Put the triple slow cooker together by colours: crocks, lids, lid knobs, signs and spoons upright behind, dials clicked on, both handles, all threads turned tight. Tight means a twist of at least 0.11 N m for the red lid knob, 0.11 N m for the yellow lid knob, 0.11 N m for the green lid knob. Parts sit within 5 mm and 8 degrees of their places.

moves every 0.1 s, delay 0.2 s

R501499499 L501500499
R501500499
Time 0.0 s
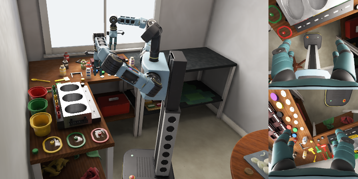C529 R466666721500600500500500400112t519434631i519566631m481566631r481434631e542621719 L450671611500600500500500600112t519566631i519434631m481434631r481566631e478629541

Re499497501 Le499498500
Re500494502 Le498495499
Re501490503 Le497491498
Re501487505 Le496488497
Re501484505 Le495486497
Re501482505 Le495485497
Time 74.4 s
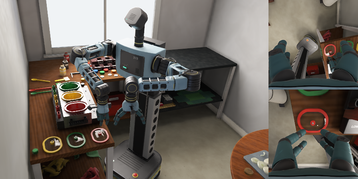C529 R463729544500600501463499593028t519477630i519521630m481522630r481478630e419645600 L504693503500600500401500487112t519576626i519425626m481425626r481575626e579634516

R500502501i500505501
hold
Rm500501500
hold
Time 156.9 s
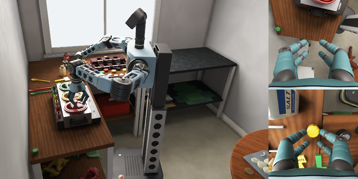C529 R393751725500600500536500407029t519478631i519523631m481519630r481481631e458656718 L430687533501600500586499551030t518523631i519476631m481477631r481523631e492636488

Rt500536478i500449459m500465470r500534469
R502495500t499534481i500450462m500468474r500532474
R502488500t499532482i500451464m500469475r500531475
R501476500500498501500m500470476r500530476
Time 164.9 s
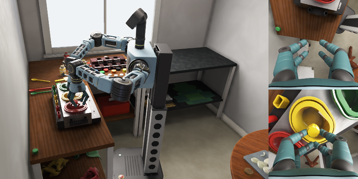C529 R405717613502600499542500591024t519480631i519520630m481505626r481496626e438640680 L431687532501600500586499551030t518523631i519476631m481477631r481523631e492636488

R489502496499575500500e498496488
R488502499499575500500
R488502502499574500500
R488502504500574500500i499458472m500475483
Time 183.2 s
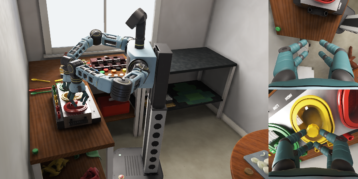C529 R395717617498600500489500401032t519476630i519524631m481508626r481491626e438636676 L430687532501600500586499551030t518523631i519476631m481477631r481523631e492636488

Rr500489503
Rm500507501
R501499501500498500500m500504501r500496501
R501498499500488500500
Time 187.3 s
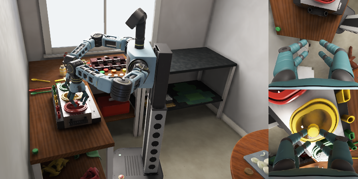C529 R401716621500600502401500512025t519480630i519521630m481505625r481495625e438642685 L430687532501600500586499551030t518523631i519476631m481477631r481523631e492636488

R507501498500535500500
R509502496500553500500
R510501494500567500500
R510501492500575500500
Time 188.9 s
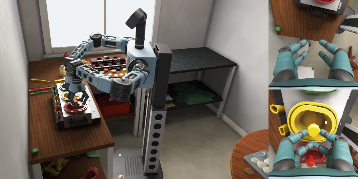C529 R402717611501600499594500534023t519481629i519521630m481504625r481495625e437640677 L431687532501600500586499551030t518523631i519476631m481477631r481523631e492636488

R490505508500579500500e500499497
R492505510500578501500
R495505511500572501500
R497505510500560501500
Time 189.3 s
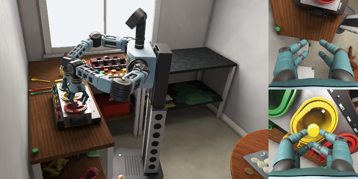C529 R397717612500600499580499440023t519481629i519521630m481504625r481495625e437639675 L430687532501600500586499551030t518523631i519476631m481477631r481523631e492636488

R499505508500543501500
R501505505500525501500
hold
hold
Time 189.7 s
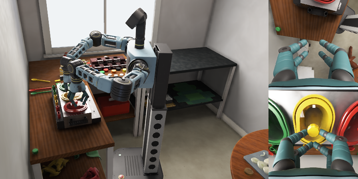C529 R395717615498600499533500406023t519481629i519521630m481504625r481495625e437638675 L431687533501600500586499551030t518523631i519476631m481477631r481523631e492636488

hold
hold
R502502499500491500500i500449457
R502500497500482500500
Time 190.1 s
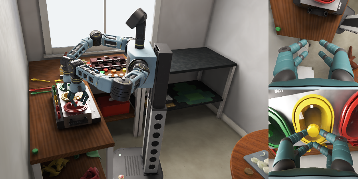C529 R395717615498600499524500403023t519481629i519521630m481504625r481495625e437637676 L431687532501600500586499551030t518523631i519476631m481477631r481523631e492636488

R503499496500474500500
R504499496500472501500
R504500497500478501500
R503500499
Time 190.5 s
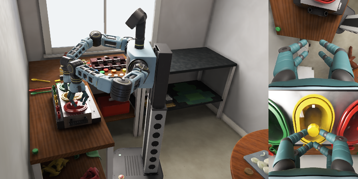C529 R396717614499600499541499409023t520481629i519521630m481504625r481495625e437638675 L430687532501600500586499551030t518523631i519476631m481477631r481523631e492636488

Rt499535480
hold
hold
hold
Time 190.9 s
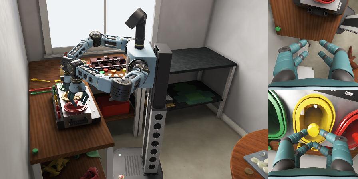C529 R396717613499600498554499416023t519481629i519521630m481504625r481495625e437638676 L431687532501600500586499551030t518523631i519476631m481477631r481523631e492636488

hold
R500503502501507500500
R500505504501515500500
R499505505500521500500
R499505505500523501500
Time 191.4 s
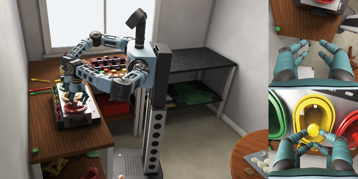C529 R396717613499600499551500414023t519481629i519521630m481504625r481495625e437638675 L431687532501600500586499551030t518523631i519476631m481477631r481523631e492636488

R499505504500517501500
hold
R500505503500505500500
hold
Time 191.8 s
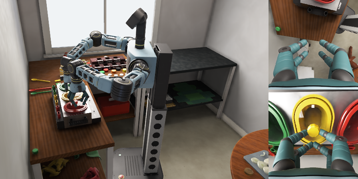C529 R396717614498600499533500405023t518481629i519521630m481504625r481495625e437638675 L431687532501600500586499551030t518523631i519476631m481477631r481523631e492636488

hold
hold
R500504502t501519492i500468484m500480487r500520487
R500503502t501500500i500499500m500499500r500499500
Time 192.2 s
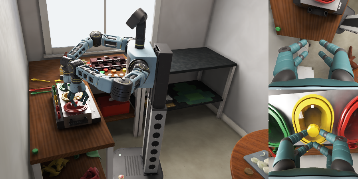C529 R396717614499600499531500405023t518481629i519521630m481505625r481495625e437638675 L431687532501600500586499551030t518523631i519476631m481477631r481523631e492636488

Rt500498500i500502500m500502500r500498500
R500502502500501501500t500496500i500504500m500504500r500496500
Rt500493501i500506500m500513502r500488502
R501498501t500491501i500507500m500516504r500485504
R502497501t500496501m500516504r500484504
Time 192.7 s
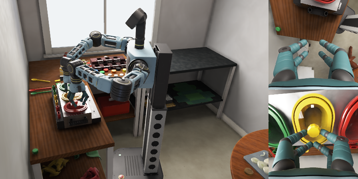C529 R395718615499600499530500405032t518477630i519525630m481509626r481490626e437638675 L430687532501600500586499551030t518523631i519476631m481477631r481523631e492636488

R502497501i500501501m500512504r500488504
Rt501500501
Rm500505501r500496501
hold
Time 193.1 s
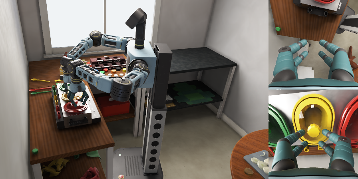C529 R396717615498600499530500404041t518472631i519530631m481524630r481476630e437638676 L431687532501600500586499551030t518523631i519476631m481477631r481523631e492636488

Ri500499500r500498500
Rm500501500
hold
R501496501 L501500499500497500500t500507500i500493500m500493500r500507500
R501489501 L502502495500493500500
R501478502 L502504490500485500500
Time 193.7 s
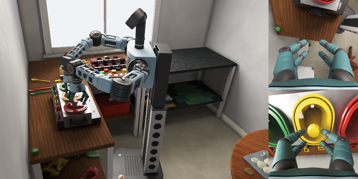C529 R396717615498600499530500404040t519472631i519528631m481528631r481472631e437638676 L430687532501600500586499551032t518524631i519476631m481476631r481524631e493636488

R502468503 L503505485500476501500
R506462511 L503506481499468501500i500499500
R512462525 L504507478499460500500
R519466541e516477540 L504508477500456500500
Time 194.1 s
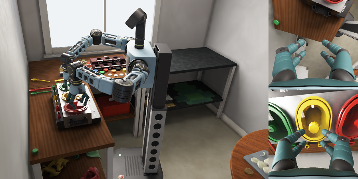C529 R396709615498600499530500404040t519472631i519528631m481528631r481472631e438633678 L431688528500600501572499569044t518530631i519470631m481470631r481530631e496638486

R524472554 L504508478500453500500
R527477561501500499500 L504508479500452500500
R529480564501500498500 L503507480499452500500
R529481564 L503507480499452500500
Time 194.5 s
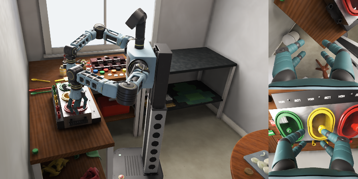C529 R401699630497600499530500405040t519472631i519528631m481528631r481472631e444627694 L432691520500600501530499596044t518530631i519470631m481470631r481530631e500640485

R529481565 L502506481499452500500
R529482563501500498500 L503506482500451500500
R528482561 L503506483500451500500
R526484555501500498500 L503506483499452500500
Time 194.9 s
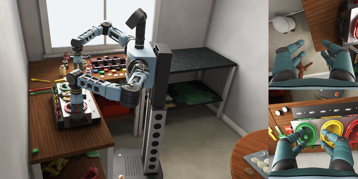C529 R409692651498600499530500405040t519472631i519528631m481528631r481472631e456626712 L433694514500600501476499597044t518530631i519470631m481470631r481530631e504642484

R522486548 L503506483499452500500
R518489539 L503506483499452500500
R513492529 L502506483500452500500
R509496519e513502508 L502506483500452500500
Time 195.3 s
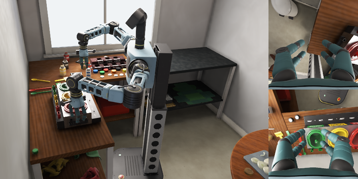C529 R415688666499600499530500405040t519472631i519528631m481528631r481472631e465628722 L434695509500600500434500575044t518530631i519470631m481470631r481530631e506643484

R505498510 L502506483500452500500
L503506483499451500500
L503506483499451500500
L503505484499451500500
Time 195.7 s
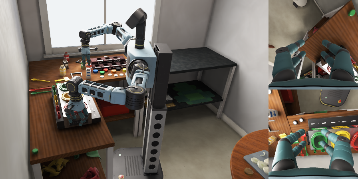C529 R417687672500600500530500405040t519472631i519528631m481528631r481472631e471630727 L434698503500600501405500531044t518530631i519470631m481470631r481530631e508644483

L503505484500452500500
L503505484500452500500
L503506484500452500500
L502506484499452500500
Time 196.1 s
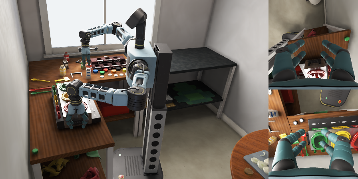C529 R418687672500600500530500405040t519472631i519528631m481528631r481472631e471630727 L435700497500600500404500471044t518530631i519470631m481470631r481530631e511645483

L502505484499451500500
L503505484500451500500
L503506483500451500500
L503506483500452500500
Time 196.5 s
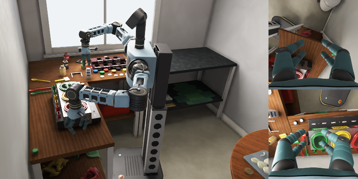C529 R418687672500600500530500405040t519472631i519528631m481528631r481472631e471630727 L436702492500600500434500425044t518530631i519470631m481470631r481530631e512646483

L503506483500452500500
L502506482500452500500
L502506482499452500500
L503506481499452500500
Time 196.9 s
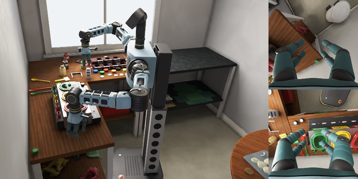C529 R418687672500600500530500405040t519472631i519528631m481528631r481472631e471630727 L437704486500600500482500402044t518530631i519470631m481470631r481530631e513646483

L503506481499452500500
L503507480500451500500
L503507479500451500500
L503508478500452501500
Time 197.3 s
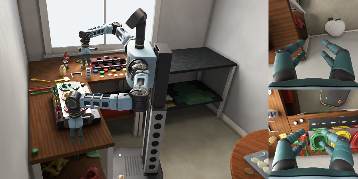C529 R418687672500600500530500405040t519472631i519528631m481528631r481472631e471630727 L438706481501600500528500404044t518530631i519470631m481470631r481530631e514646483

L504508476499452500500
L504508476499455500500
L503507477500460500500
L503507481500468500500
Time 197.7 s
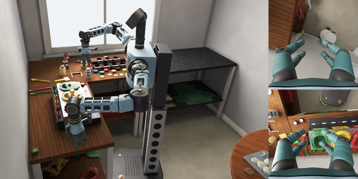C529 R418687672500600500530500405040t519472631i519528631m481528631r481472631e471630727 L439709472501600500578500437044t518530631i519470631m481470631r481530631e514647483

L503505485500477500500
L502503490499485500500
hold
hold
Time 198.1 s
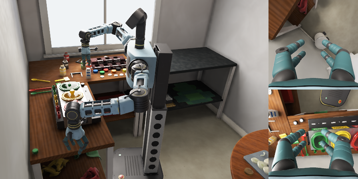C529 R418687672500600500530500405040t519472631i519528631m481528631r481472631e471630727 L440711467501600501592500462044t518530631i519470631m481470631r481530631e514647483

hold
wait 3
L501499502
hold
hold
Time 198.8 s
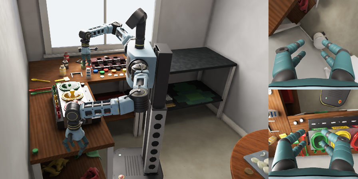C529 R418687672500600500530500405040t519472631i519528631m481528631r481472631e471630727 L440711466501600500594499466044t518530631i519470631m481470631r481530631e514647483

hold
hold
B500500497
B499500487
B498500472
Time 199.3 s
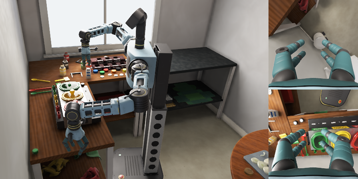C529 R418687672500600500530500404040t519472631i519528631m481528631r481472631e472630727 L439711467501600500594499466044t518530631i519470631m481470631r481530631e514647483

B497499456
B497499444
B497499435
B496499429
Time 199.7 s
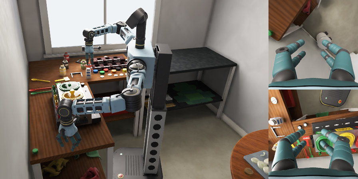C529 R427686685500600500518500402040t519472631i519528631m481528631r481472631e486630733 L424711478501600500589499455044t518530631i519470631m481470631r481530631e500647486

B495499426
R502499500 B495499427
B496499431
B497499438
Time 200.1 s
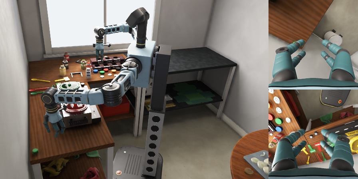C529 R446687705500600500497500400040t519472631i519528631m481528631r481472631e515630740 L400711504501600500578499437044t518530631i519470631m481470631r481530631e475647495

B497500448
B497500461
B498500475
hold
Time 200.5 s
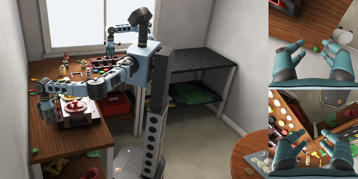C529 R463687718500600500481500402040t519472631i519528631m481528631r481472631e536630740 L386711526501600499567499426044t518530631i519470631m481470631r481530631e459647505

hold
hold
hold
hold
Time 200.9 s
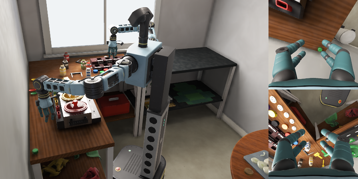C529 R465686718500600500480500402040t519472631i519528631m481528631r481472631e539630740 L385711528501600500566499425044t518530631i519470631m481470631r481530631e457647506

hold
L499504495
L496510488
L491520478
L488527469
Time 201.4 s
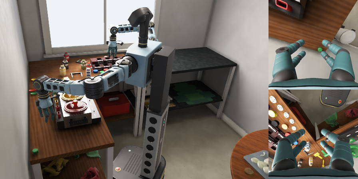C529 R465686718500600500480500402040t519472631i519528631m481528631r481472631e539630740 L384712527501600500566499425044t518530631i519470631m481470631r481530631e457647507

L484534461500500501500
L482538456
L483537457
L485533461
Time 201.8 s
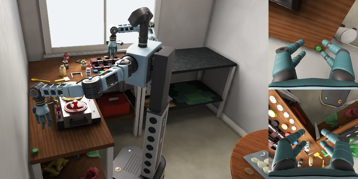C529 R465686718500600500480500402040t519472631i519528631m481528631r481472631e539630740 L380721518501600500566500425044t518530631i519470631m481470631r481530631e453649509

L488525470
L492518479
L496510488
hold
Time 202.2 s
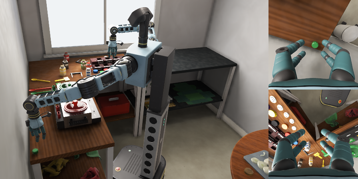C529 R465686718500600500480500402040t519472631i519528631m481528631r481472631e539630740 L376731505501600501566500425044t518530631i519470631m481470631r481530631e447652514

hold
hold
hold
L501506500t500497500i500504500m500504500r500496500
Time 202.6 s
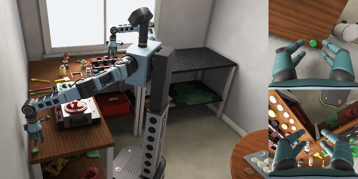C529 R465686718500600500480500402040t519472631i519528631m481528631r481472631e539630740 L375733503500600500566500425044t518530631i519470631m481470631r481530631e447653515

L501515500t500492499i500512498m500512498r500488498
L501526500500500501500t500496499i500505499m500505499r500494499
L502533501t500501500i500498500m500498500r500502500
L502534501t500504501i500494501
L502530501
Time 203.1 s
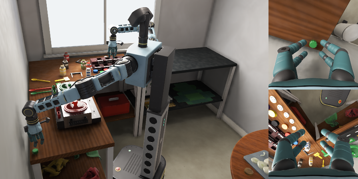C529 R465686718500600500480500402040t519472631i519528631m481528631r481472631e539630740 L375739503500600500566500425032t518525630i519477630m481477630r481523630e445656517

L502524500
L501518500
L501511500
hold
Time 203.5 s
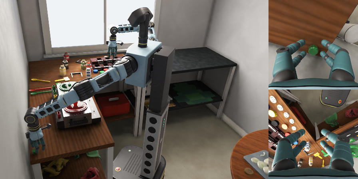C529 R465686718500600500480500402040t519472631i519528631m481528631r481472631e539630740 L375749503500600500566500425041t518529631i519471631m481472631r481529631e442661521

hold
hold
hold
Lt500488499i500511500m500511500r500489500
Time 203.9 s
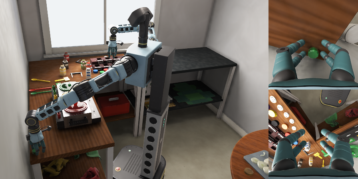C529 R465686718500600500480500402040t519472631i519528631m481528631r481472631e539630740 L375751503499600500566500425041t518529631i519471631m481472631r481529631e442662522

Lt500494499i500507499m500507499r500493499
Lt500482494i500527491m500527491r500473491
Lt500495500i500504500m500499500r500501500
Li500502502m500498501r500502501
Lt500496499i500507498m500517495r500483495
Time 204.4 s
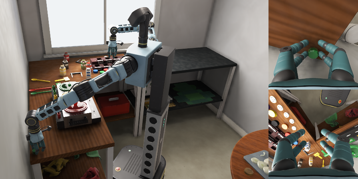C529 R465686718500600500480500402040t519472631i519528631m481528631r481472631e539630740 L375751503500600500566500425014t518516629i519486628m481479630r481521630e442662522

Lt500480489i500530481m500539479r500461479
Lt500470479i500543463m500550461r500450461
Lt500479487i500531475m500546467r500454467
Lt500487493i500520486m500540475r500459475
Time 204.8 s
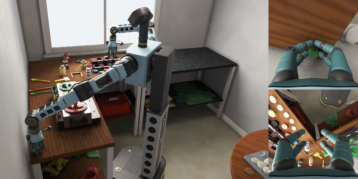C529 R465686718500600500480500402040t519472631i519528631m481528631r481472631e539630740 L375751503500600500566500425000t518507625i519498624m481480630r481520630e442662522

L501495501t500493496i500512492m500533482r500467482
L501488501t500499500i500504498m500525489r500475489
L501477500t500505502i500495502m500516494r500484494
L501466500t500511504i500486505m500506498r500494498
L502454500500501500500t500512504i500483506m500503500r500497500
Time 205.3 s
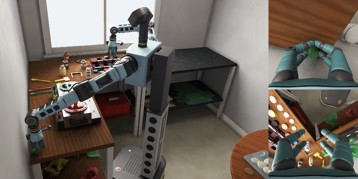C529 R465686718500600500480500402040t519472631i519528631m481528631r481472631e539630740 L375748503500600500566500425000t518509627i519497624m481479630r481521630e443660520

L502444500500503500500t500504501i500494502m500511497r500489497
L502436500500505500500t500486493i500519489m500531485r500469485
L502431501500506500500t500471482i500539470m500547467r500453467
L502428504500507500500t500470480i500540465m500550459r500450459
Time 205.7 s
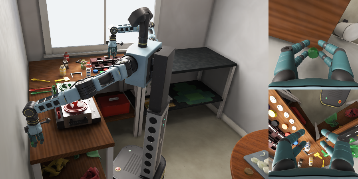C529 R465686718500600500480500402040t519472631i519528631m481528631r481472631e539630740 L375732503499600500564500423011t518515628i519488627m481479631r481521631e448652514

L503428510501507500500t500481488i500526478m500548463r500452463
L505433521500508500500t501487493i500518487m500543472r500457472
L507441535500509499500t501493496i500511493m500536479r500464479
L509454549500510499500t500499499i500503498m500529486r500471486
